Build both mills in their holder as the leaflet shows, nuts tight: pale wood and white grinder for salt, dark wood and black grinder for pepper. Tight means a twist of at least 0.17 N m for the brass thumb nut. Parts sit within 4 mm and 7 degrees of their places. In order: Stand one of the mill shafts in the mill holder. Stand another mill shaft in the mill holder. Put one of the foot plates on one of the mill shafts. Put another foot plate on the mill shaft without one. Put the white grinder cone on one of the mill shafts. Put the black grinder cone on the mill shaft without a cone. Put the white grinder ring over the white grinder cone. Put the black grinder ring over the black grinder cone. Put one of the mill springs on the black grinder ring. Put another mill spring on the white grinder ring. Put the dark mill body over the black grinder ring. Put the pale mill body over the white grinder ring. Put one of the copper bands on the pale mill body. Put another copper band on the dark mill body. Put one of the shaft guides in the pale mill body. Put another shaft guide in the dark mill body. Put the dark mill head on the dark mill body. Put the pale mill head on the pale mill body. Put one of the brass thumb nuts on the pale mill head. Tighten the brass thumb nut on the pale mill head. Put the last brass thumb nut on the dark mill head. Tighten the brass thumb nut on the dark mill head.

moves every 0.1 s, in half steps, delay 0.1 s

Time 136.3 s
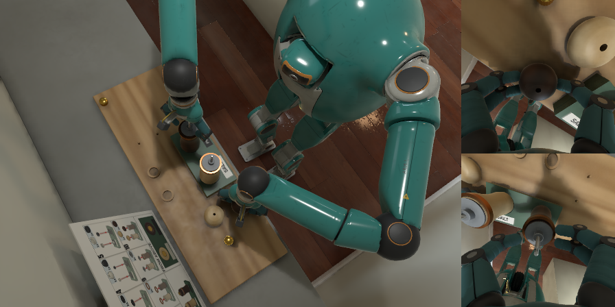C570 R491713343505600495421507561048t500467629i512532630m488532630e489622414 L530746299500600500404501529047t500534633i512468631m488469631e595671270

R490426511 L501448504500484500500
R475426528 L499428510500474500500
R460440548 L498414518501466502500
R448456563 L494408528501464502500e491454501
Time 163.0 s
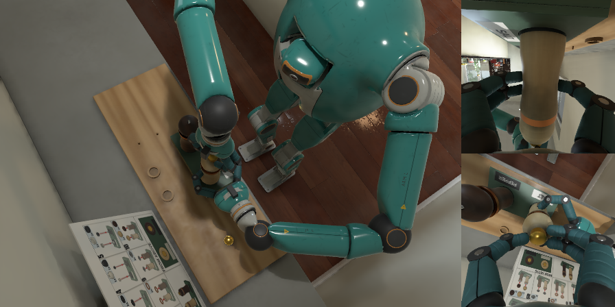C570 R506707320500600500590500456024t500479630i512520630m488520630e495641394 L507730322449527582415500447043t500533630i512473630m488472631e609702275

R501500497501390502500
R500502500500390500500e496512498
R500500500502392499500
R500500500502394499500t500501500
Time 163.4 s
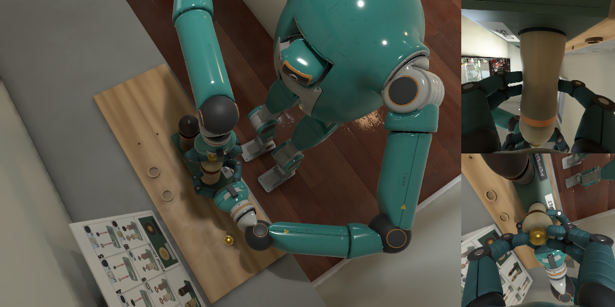C570 R506707320500600500593500536024t500479630i512520630m488520630e494643393 L507730322449527582415500447043t500533630i512473630m488472631e609702275

R502502499500392500500e497510499
R500500500500392500500
R500500500500392500500
R500502500500400500500e497508499
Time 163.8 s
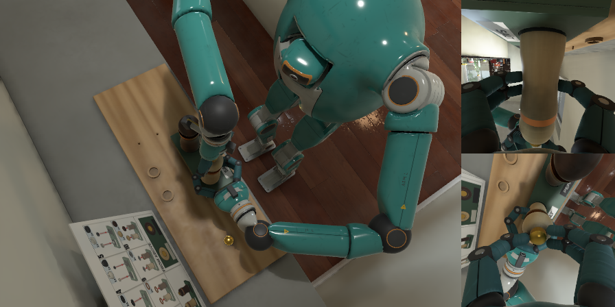C570 R507707320500600501529499596024t500479630i512520630m488520630e493647393 L507730322449527582415500447043t500533630i512473630m488472631e609702275

R500500500500436500500
hold
hold
R500500500500500500500
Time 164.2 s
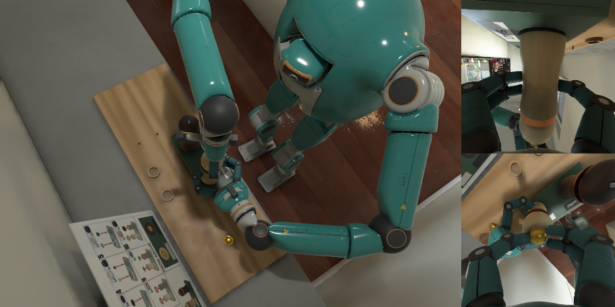C570 R507707320500600501500499600023t500479630i512520630m488520630e493647393 L507730322449527582415500447043t500533630i512473630m488472631e609702275

hold
Rt500504500i500496500m500496500
R498502501500502500500t500505500i500495500m500495500
R498502501500504500500t500499500
R498502501500508500500i500501500m500495500
R500502500500516500500t500501499i500499500m500499500
R500502500500536500500t500507496i500496498m500498498
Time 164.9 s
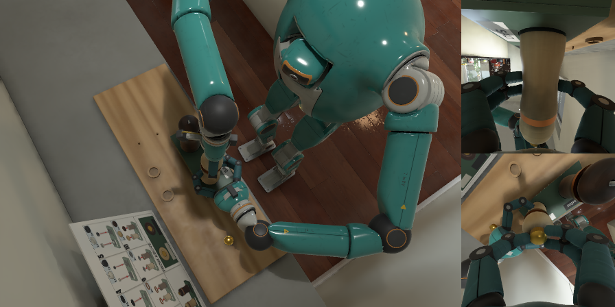C570 R507707321500600501504499600019t500480630i512517630m488515631e493647394 L507730322449527582415500447043t500533630i512473630m488472631e609702275

R500502500500558500500t500509496i500494498m500497498
R500500500500580500500t500506497i500496498m500498498e504488499
R499500498500598500500t500506498i500495498m500497498
R499500498500606500500t500506497m500496498
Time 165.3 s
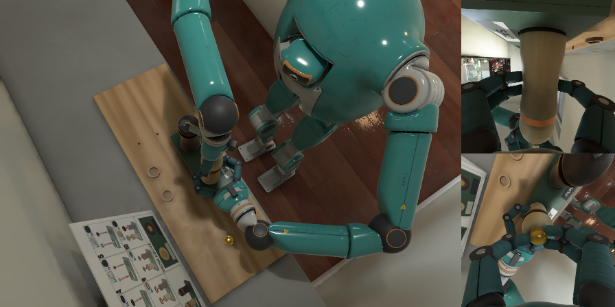C570 R507707321500600501544499590017t500482629i512517630m488515630e493646394 L507730322449527582415500447043t500533630i512473630m488472631e609702275

R502500499498608501500t500507497i500493497m500495498e503486501
R500500500498606501500t500508496m500494497
R500500500500608500500i500492496e504486499
R499500498500608500500
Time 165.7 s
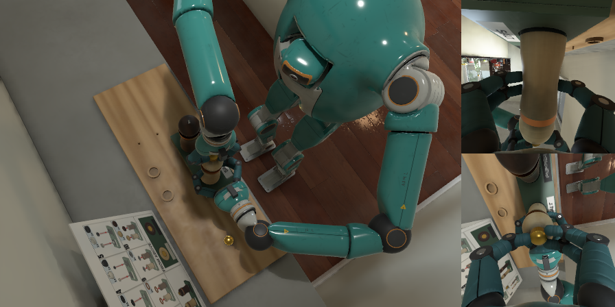C570 R507707321499600501595500531017t500482629i512517630m488515630e494644393 L507730322449527582415500447043t500533631i512473630m488472631e609702275

R500500500500606500500e506484498
R500502500498606501500
R500502500498608501500
R500500500500608500500e507484500
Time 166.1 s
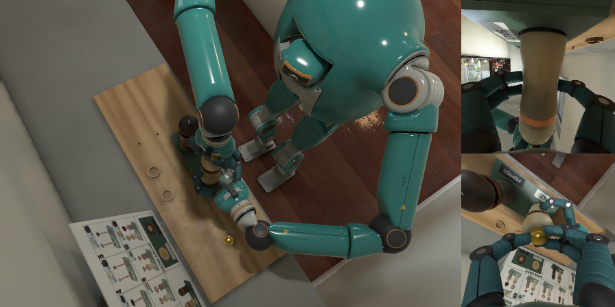C570 R507708320499600501588501453017t500482629i512517630m488515630e495641393 L507730322449527582415500447043t500533631i512473630m488472631e609702275

R500502500500608500500
R500502500500608500500e511482498
R498502501500608500500
R500502500500606500500
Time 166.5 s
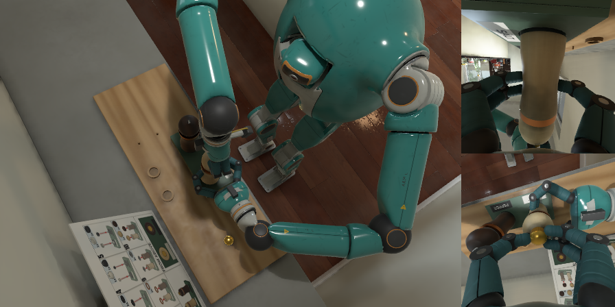C570 R506708320500600501516501401017t500482629i512517630m488515630e497636393 L507730322449527582415500447043t500533631i512473630m488472631e609702275

R500502500500608500500e512480497
R500502500500606500500
R500502500500606500500
R500502500500606500500e516480495
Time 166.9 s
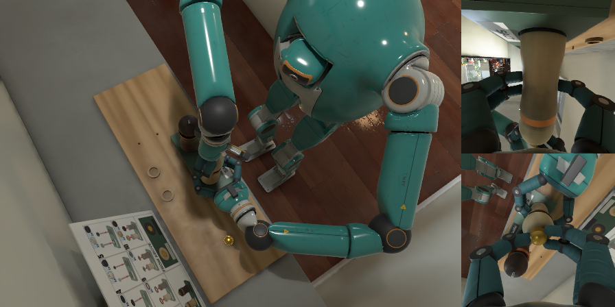C570 R506708321500600500440500420017t500482629i512517630m488515630e499633393 L507730322449527582415500447043t500533631i512473630m488472631e609702275

R500502500500608500500
R503502501500608500500
R500502500500606500500e518480495
R500502500500608500500
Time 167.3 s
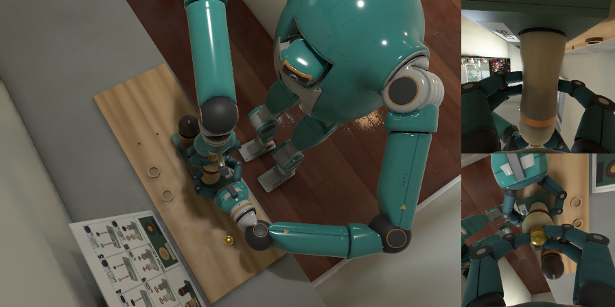C570 R506708321499600500402500478017t500482629i512517630m488515630e502629392 L507730322449527582415500447043t500533631i512473630m488472631e609702275

R502502499500608500500
R502502499500606500500e522482493
R500502500500606500500
R500502500500606500500
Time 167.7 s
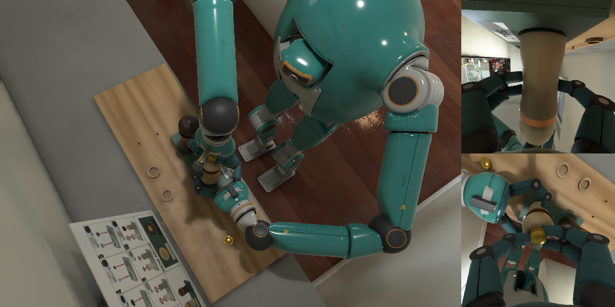C570 R506708321499600501423499564017t500482629i512517630m488515630e507624391 L507730322449527582415501447043t500533631i512473630m488472631e609702275

R500502500500600500500e524484494
R500502500500562500500
hold
R500502500500504500500t500505498i500494497m500497498
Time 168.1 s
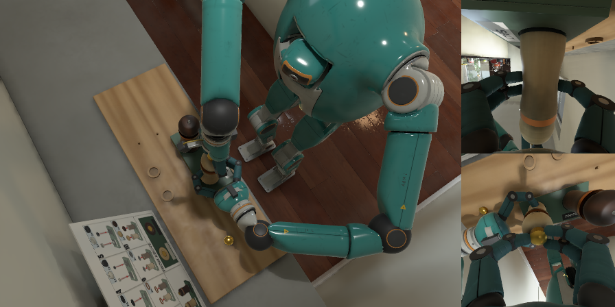C570 R507708321499600501470499595017t500482629i512517630m488515630e511622390 L507730322449527582415500447043t500533631i512473630m488472631e609702275

Rt500506498i500493497m500496498
Rt500507497i500493496m500495498
Rt500506497i500494497m500496498
R500502500499496498500t500502499i500498499m500499499
R500502500499490498500t500499500i500501500m500501500
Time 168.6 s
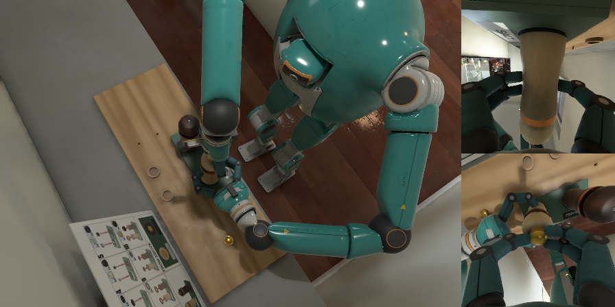C570 R507708321499600501471499596017t500482629i512517630m488515630e511622390 L507730322449527582415500447043t500533631i512473630m488472631e609702275

R499502498500472500500t500498500i500502500m500502500
R499502498500450500500t500497500i500503500m500503500
R497500499500424500500t500498500i500502500e484510505
R498500501500404500500i500501500
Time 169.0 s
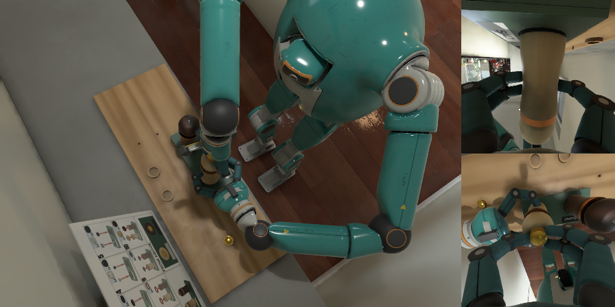C570 R507708321499600500445499584022t500479629i512519630m488517630e508624391 L507730322449527582415500447043t500533631i512473630m488472631e609702275

R500500500502394499500m500502500
R499500498502390499500e481520503
R497500499500390500500
R500500500500392500500t500501500
